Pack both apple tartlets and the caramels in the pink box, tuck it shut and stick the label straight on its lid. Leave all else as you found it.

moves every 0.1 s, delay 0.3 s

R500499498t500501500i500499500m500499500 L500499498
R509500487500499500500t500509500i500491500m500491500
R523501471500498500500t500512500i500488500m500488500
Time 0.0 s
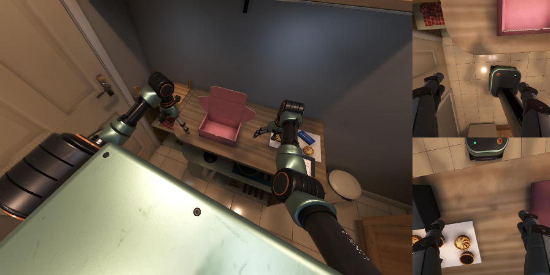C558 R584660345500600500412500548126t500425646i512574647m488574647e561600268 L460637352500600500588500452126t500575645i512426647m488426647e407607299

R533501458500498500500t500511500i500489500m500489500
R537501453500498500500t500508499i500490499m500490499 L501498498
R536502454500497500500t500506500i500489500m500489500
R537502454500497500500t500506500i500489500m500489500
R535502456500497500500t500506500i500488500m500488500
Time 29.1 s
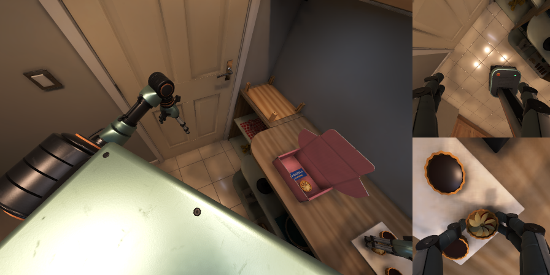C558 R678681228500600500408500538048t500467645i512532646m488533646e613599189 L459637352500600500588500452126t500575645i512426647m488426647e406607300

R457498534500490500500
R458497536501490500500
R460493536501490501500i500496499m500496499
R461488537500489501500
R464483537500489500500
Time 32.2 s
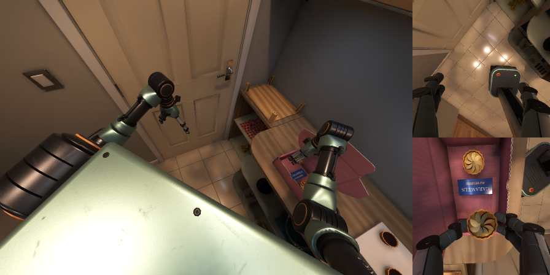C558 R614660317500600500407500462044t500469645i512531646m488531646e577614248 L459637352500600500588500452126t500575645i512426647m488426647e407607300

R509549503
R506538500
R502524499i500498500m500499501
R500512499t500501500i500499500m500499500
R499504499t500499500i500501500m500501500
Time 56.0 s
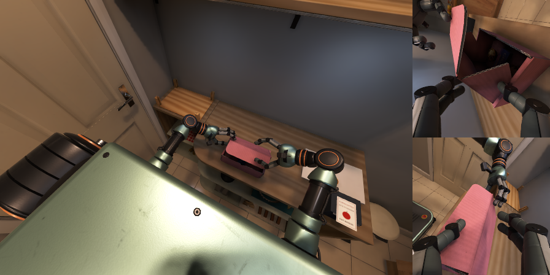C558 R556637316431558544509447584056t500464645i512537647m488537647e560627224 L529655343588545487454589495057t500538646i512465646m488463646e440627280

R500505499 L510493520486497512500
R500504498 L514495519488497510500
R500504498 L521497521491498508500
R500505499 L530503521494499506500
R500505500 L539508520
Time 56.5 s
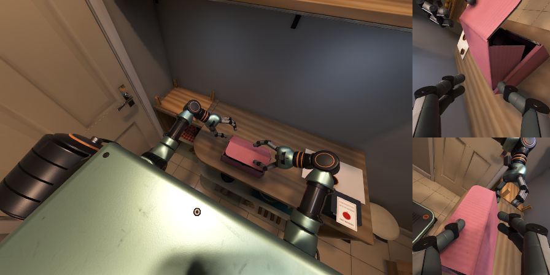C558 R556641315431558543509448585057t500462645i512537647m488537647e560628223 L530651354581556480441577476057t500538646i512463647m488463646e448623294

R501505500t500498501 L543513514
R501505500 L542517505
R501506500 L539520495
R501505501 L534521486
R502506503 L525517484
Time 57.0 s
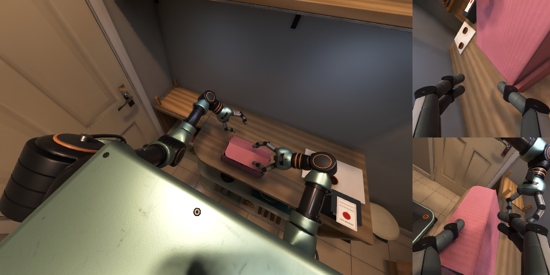C558 R556644315431558543509448585058t500461645i512537647m488537647e559628222 L546654364576560476435569468058t500538646i512463647m488463646e466614307

R503507507t500501500 L510508488
R504509510 L500501493
R505509513
R506509515t500502499 L498499497t500501500
R507509515t500504499 Lt500502500
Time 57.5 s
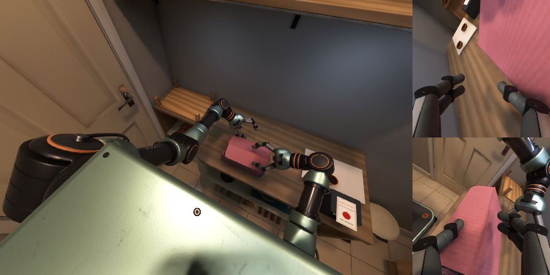C558 R557647317431558543509448585059t500460646i512537647m488537647e560628223 L561663360576560476435569468058t500538646i512463647m488463646e476611306

R506507512
Rt500505500
Rt500505500 Lt500503500
hold
Lt500503500
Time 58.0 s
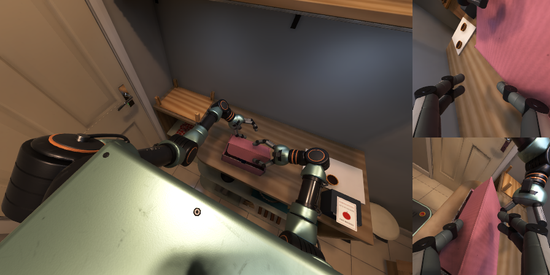C558 R560652323431558542509449585060t500460645i512537647m488537647e563626228 L560663359576561477435569469057t500537645i512463647m488463646e476612305

R500500501499500501500t500504500 Lt500503500
R501503503492500504500
R502505505486500506500t500504500 Lt500503500
R502506506484500507500 Lt500503500
R501507505486500507500
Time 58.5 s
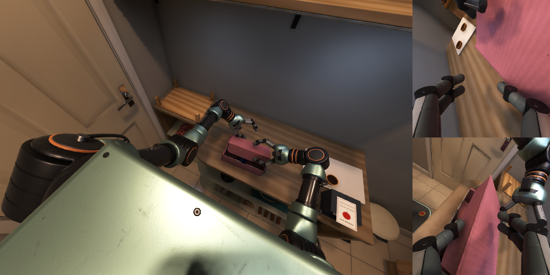C558 R560652324431558542509449586058t500462645i512537647m488537647e563626229 L560663359576560477435570469057t500537645i512463647m488463646e476612305

R500509501491500504500
R498510496498500500500 Lt500504501
R496512491506501497500
R495514489508501496500t500502500m500499500
R495512491503500499500
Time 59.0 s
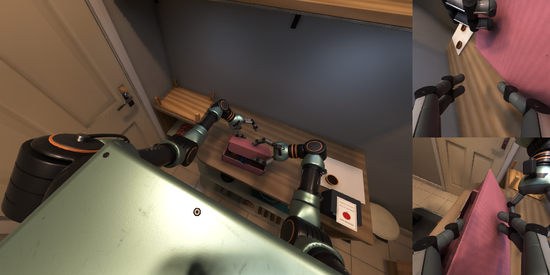C558 R561656325424559528513472595057t500463646i512537647m488537647e568621238 L561663359576560477435569469058t500538645i512463647m488463646e476612305

R496509494497499502500t500499500i500503500m500499500 L499498499499499500500t500503500
R497507495495500503500t500499500m500497500 L497495503499498500500
R498506495494500502500t500496499i500505499m500499500 L495491505499498500500
R498506495494500502500i500504500 L493489506500497500500t500501500
R498507495495500502500t500496499i500505500m500499500 L492489501t500498500
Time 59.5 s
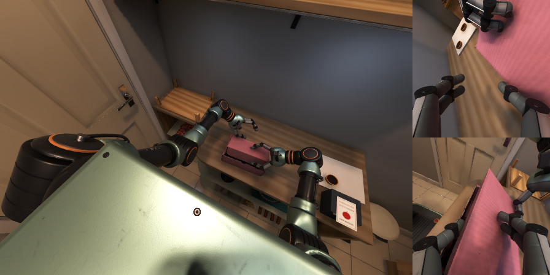C558 R560661322426559532513466593061t500461646i512537647m488542646e566624233 L560662359576561477435569468059t500539646i512463647m488463646e476612305

R498509494496500501500t500496500i500504500m500499501 L486490489
R498511493t500495501i500505500m500502501 L481490479
R498512493i500504500m500502501 L477491471
R498511493t500498500 L477493467t500499500
R498507496 L478499460
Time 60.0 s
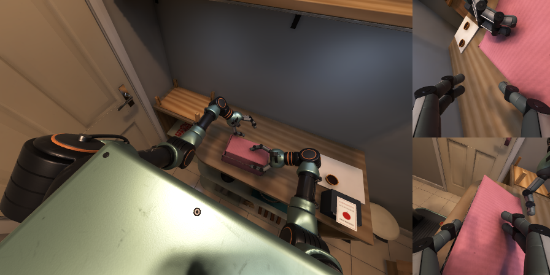C558 R559664320424558528515473595072t500455645i512543647m488545646e566624233 L557658360577561479436569466060t500540646i512463647m488463646e473615302

R499505498 L480505455499500500500
L481508454
R499503498m500497500 L484510461
L489514474
Rm500496500 L495515487
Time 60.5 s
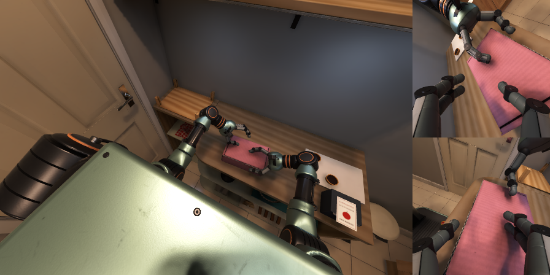C558 R559668318424559528515473595079t500452645i512547647m488549647e566624232 L546657342577561480436569466059t500539646i512463647m488463646e463626284

hold
Rm500496500
L500502499
Lt500504500
R503494496500500500500t500506500i500493500m500492500 L499498501499499500500t500494500i500507499m500506500
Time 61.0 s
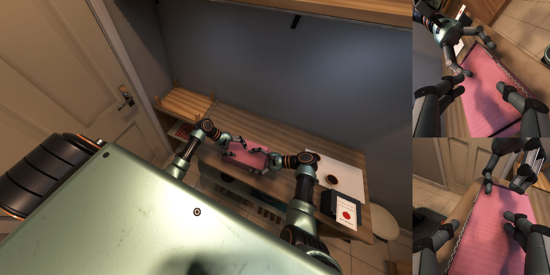C558 R559669318424559528515474595078t500452645i512547647m488548647e566624233 L541662331577560479436569465055t500535645i512463647m488463646e458629273

R512479488502501500500t500511500i500488500m500488500 L496487506495497500500t500489500i500512499m500512500
R522470478504502499500i500488500m500488500 L494479513491494500500i500512500
R532477468507503499500t500511500i500488500m500488500 L497481519487492501500t500489500i500512500m500512500
R538490463508504499500t500511500i500488500m500488500 L501489522485492502500t500490500i500511500m500512500
R542498462508505499500t500511500i500488500m500488500 L504493523484492502500t500496500i500507500m500510500
R543500463508505499500t500502500i500498500m500498500 L504494524484491502500t500496500i500505500m500505500
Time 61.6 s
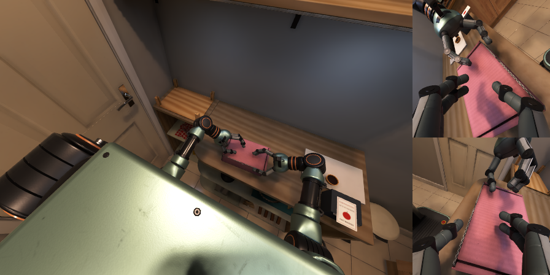C558 R563663314425559530516471595060t500461645i512538647m488538647e568625226 L540658333578559478438566458037t500526645i512472646m488472646e456628275

R542500463509505499500t500511497i500492498m500491498 L504495524485491502500t500499500i500501500m500501500
R541499462509505498500t500505500i500496500m500496500 L503495525485491502500t500490497i500507498m500506498
R540499462508505498500 L503494524485492502500t500499500i500501500m500501500
R541500462508505498500t500505499i500495499m500495499 L503494524484492503500t500492497i500507498m500507498
R541500463508505498500t500500501i500499500m500499500 L503495524485492503500t500502501i500499501m500499501
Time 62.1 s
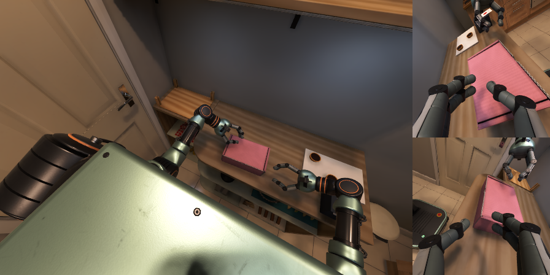C558 R584660296429555544522458588036t500472645i512526646m488526646e584623202 L541654345579556474444549433018t500518645i512483646m488483646e458625289

R541500463508506498500i500501500m500501500 L502495521487493502500t500503502i500499501
R541500463508506498500t500498501i500502501m500502501 L500496512493496501500t500505502
R539499463508505498500 L499498502
R540499462508505497500
R540499463508505497500 L499499499500500500500
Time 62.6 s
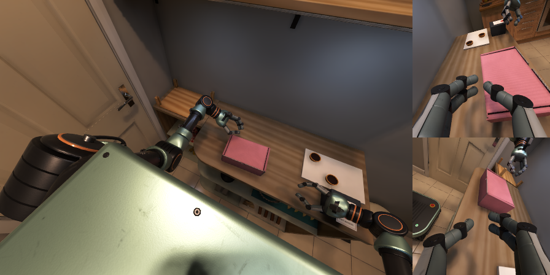C558 R606660277436551558528445579026t500478645i512521646m488521646e599610180 L543652357580552471453526416010t500513644i512486646m488486646e461618303

R540500463508506497500
R541500463508506498500
R540499463507506497500
R539499464507505497500
R541499463507505496500
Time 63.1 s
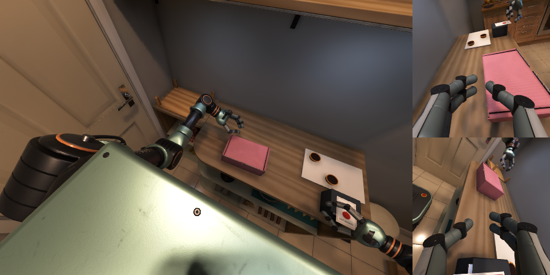C558 R627660259445544570532434567028t500477645i512522647m488522647e607597171 L543652358580551470453524415014t500516645i512485647m488485646e461617304

R534499469507505497500
R517499483
R504500495
R498499500
L498499499
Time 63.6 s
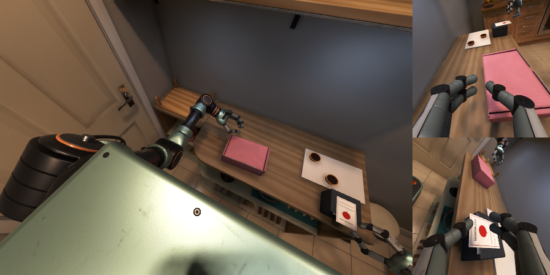C558 R648660241454537581535424555028t500477645i512522647m488522647e610596175 L543652358580552470453524415014t500516645i512485647m488485646e461617304

B498498502
B490490511
B480480522
B474473529
B476475527
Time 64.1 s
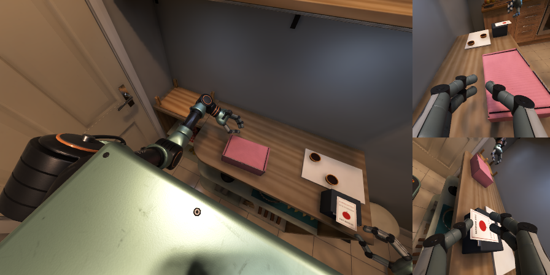C558 R650660239455537581535423554028t500477645i512522647m488522647e611596176 L543652358580551470453524415014t500516645i512485647m488485646e461617304

B486486515
hold
hold
hold
hold
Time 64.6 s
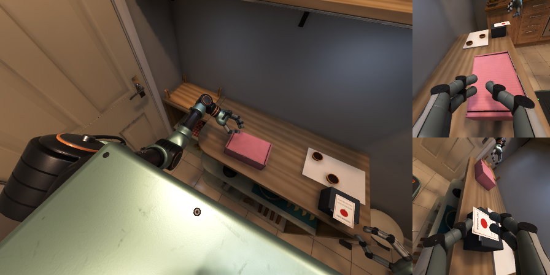C557 R649661241455536581535423554028t500477645i512522647m488522647e610596179 L543651359580552471453525415014t500516645i512485647m488485646e461618307

hold
hold
hold
hold
hold
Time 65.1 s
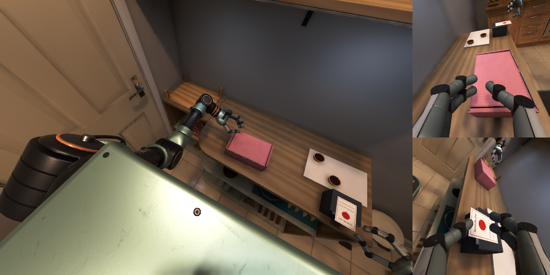C558 R650660239455537581535424554028t500477645i512522647m488522647e611596175 L543652358581551470453524415014t500516645i512485647m488485646e462617303

hold
R496510506
R495521511
R493524517
R494519519
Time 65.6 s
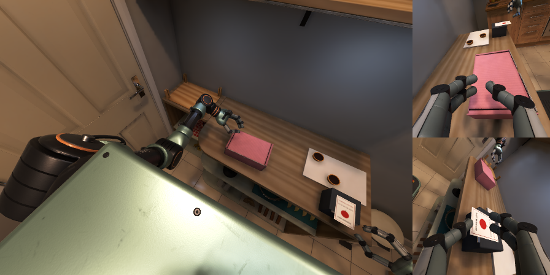C558 R650660239455537581535424554028t500477645i512522647m488522647e611596176 L543652358580551470453524415014t500516645i512485647m488485646e461617304

R494510519
R494503517t500504500i500496500m500495500
R496498510t500505500i500495500
R498496502t500505500i500495500m500495500
R499494499t500505500i500495500m500494500
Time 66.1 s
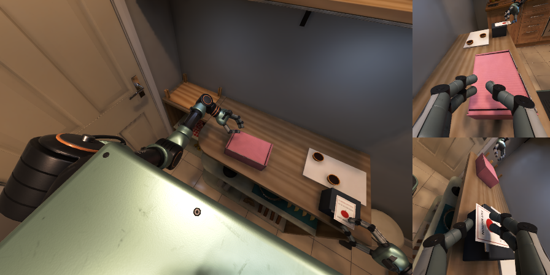C558 R647670248455537581535423554028t500477645i512522647m488522647e609603188 L543652358580552470453524415014t500516645i512485647m488485646e461617304

R499494500t500505500i500495500m500495500 L499499499
R499495500t500505500i500495500m500494500
R499495500t500505500i500495500m500494500
R499496501t500505500i500495500m500494500
R500496502t500505500i500494500m500494500
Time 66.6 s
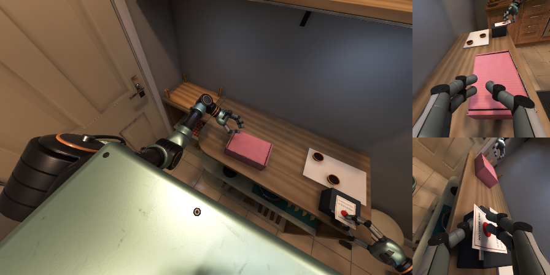C558 R647669251455537581535423554013t500484645i512515647m488515647e609603187 L543652358580552470453524415014t500516645i512485647m488485646e461617304

Rt500505500i500494500m500494500
R500497501t500503500i500497500m500498500
Rt500501499i500499499m500498499
hold
Rt500504499i500497499m500497499
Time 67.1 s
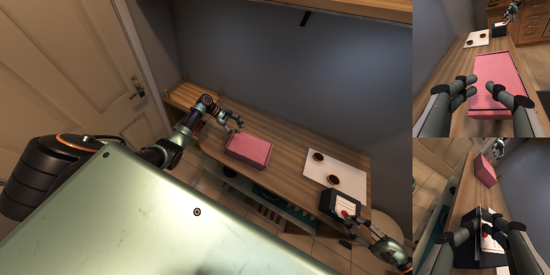C558 R647668251455537581535423554000t500491646i512508647m488507647e609603186 L543652358580552470453524415014t500516645i512485647m488485646e461617304

Rt500504499
R499498500
R500491501
R501482502
R501467502
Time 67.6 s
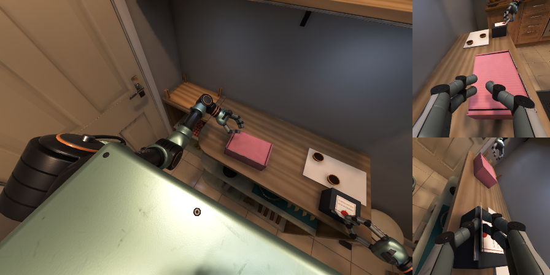C558 R647667251455537581535423554000t500492646i512508647m488506647e609603186 L543652358580551470453524415014t500516645i512485647m488485646e461617304

R500456503
R495451507
R487455515
R474468526500500501500
R463482535499500502500
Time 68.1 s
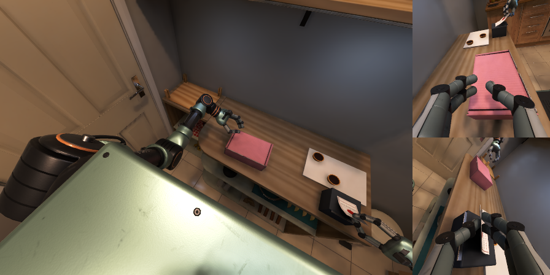C558 R648656252455537581535424554000t500492646i512507647m488506647e611596176 L543652358580551470453524415014t500516645i512485647m488485646e461617304

R457493540
R457497540499499501500
R456499541499499501500
R457499540499500502500 L499499499
R456499540499500502500
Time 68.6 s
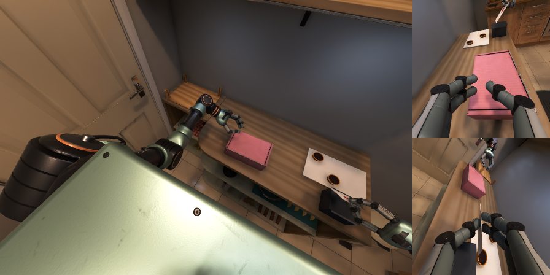C558 R635643266454538580536425556000t500492646i512507647m488506647e613585167 L543652358580551470453524415014t500516645i512485647m488485646e461617304

R457499540
R457500540499500501500
R456500541498500501500
R457500539498499501500
R457499540498499501500
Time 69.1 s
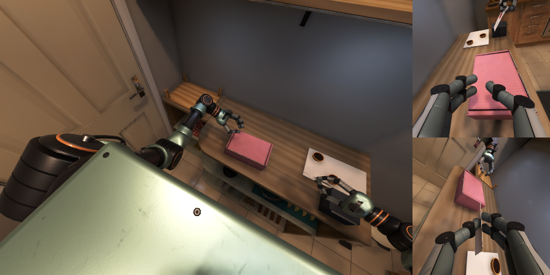C558 R614643287452538579538427557000t500492646i512507647m488506647e604602173 L543652358580552470453524415014t500516645i512485647m488485646e461617304

R457500540
R457500540499500501500
R457501539498500502500
R457500540
R458500539498499501500
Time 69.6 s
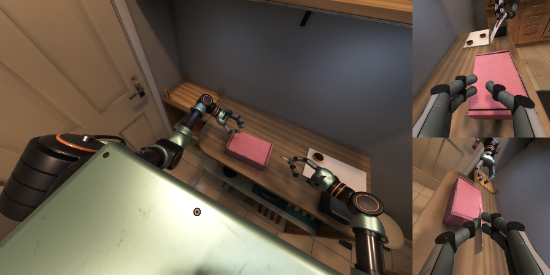C558 R592643308451538578539429559000t500492646i512507647m488506647e586621191 L543652358580552470453524415014t500516645i512485647m488485646e461617304

R457500540
R458500539499499501500
R461500536499500501500
R474499523499500501500
hold
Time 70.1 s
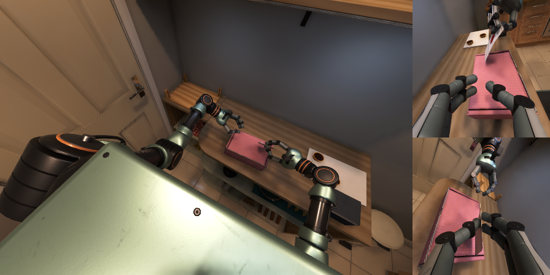C558 R571644329449539577540432561000t500492646i512507647m488506647e563629214 L543652358580551470453524415014t500516645i512485647m488485646e462617303

hold
R501499497
R501500500
R504507507499498498500
R507515512499497497500
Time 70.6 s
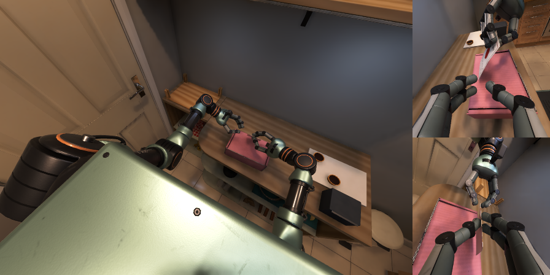C558 R560644339449539576541433562000t500492646i512507647m488506647e553627224 L544652358581551470453524415014t500516645i512485647m488485646e462617303

R503519504499497497500
R496519492
R492518483
R491517483
R493518486
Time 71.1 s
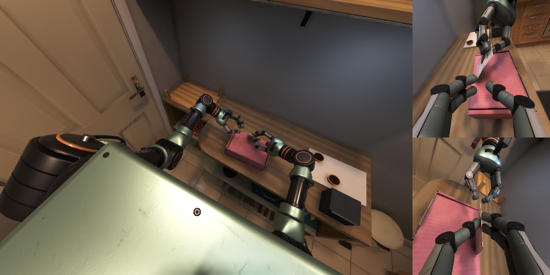C558 R562649342447542574537433564000t500492646i512507647m488506647e556626228 L543652358581551470453524415014t500516645i512485647m488485646e462617303

R495518491
R497518493
R497517494
R498510495
R498503497
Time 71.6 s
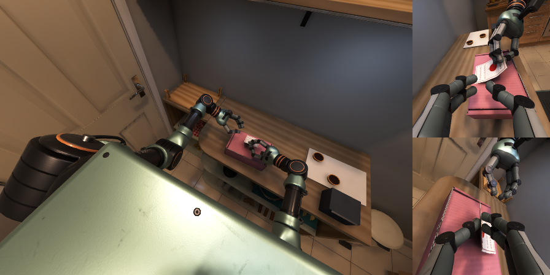C558 R558659336447542574537433564000t500492646i512507647m488506647e553628222 L543652358581551470453524415014t500516645i512485647m488485646e462617304

R499499498
hold
hold
L515507492496500503500
L529515485493500505500
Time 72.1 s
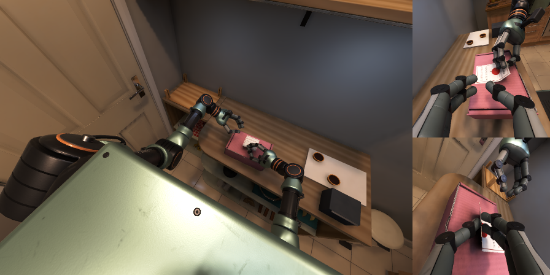C558 R557664334447542574537433564000t500492646i512507647m488506647e552628221 L543652358581551470453524415014t500516645i512485647m488485646e462617303

L538519480491500506500
L536520481491500507500
L529520484494500505500
L518519488497500502500
L507515493
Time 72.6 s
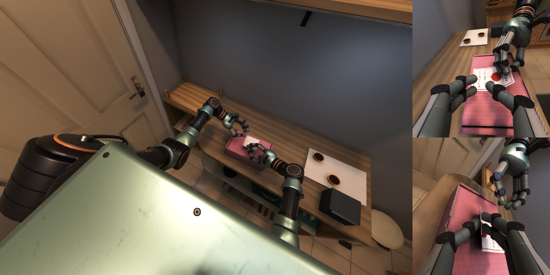C558 R557664334447542574537433564000t500492646i512507647m488506647e552628221 L553657353578553466452515413014t500516645i512485647m488485646e470615303

L502510497
L499506499
L498506498
L498507498
Lm500498501
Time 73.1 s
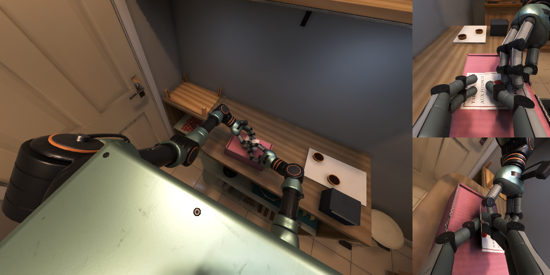C558 R557664334447542574537433564000t500492646i512507647m488506647e552628221 L562665348576554462452507413014t500516645i512485647m488486646e477611305

Lm500498502
Lm500497502
hold
Lm500496503
hold
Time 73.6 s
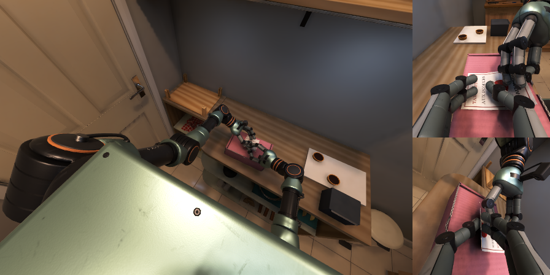C558 R558664335447542574537433564000t500492646i512507647m488506647e552628221 L562666349576553463452508413013t500516645i512485647m488487645e478611306

R501500501 Lm500495503
hold
hold
R500499500 Lm500494503
hold
R500499500t500502499i500498499m500499499 Lm500493503
